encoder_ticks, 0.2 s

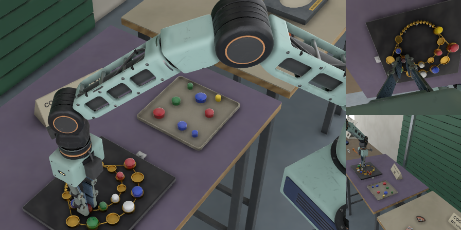R joints -67 50 -9 78 8 53 31, 316 519 42, 0 -1 -100, 42 -91 0, 14. Torso joints 377. Base. Camera -402 746 1041, 60 -38 -71, -53 -85 0
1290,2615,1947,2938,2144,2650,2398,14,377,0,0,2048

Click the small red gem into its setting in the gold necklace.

1289,2612,1947,2935,2143,2656,2398,24,378,0,0,2048
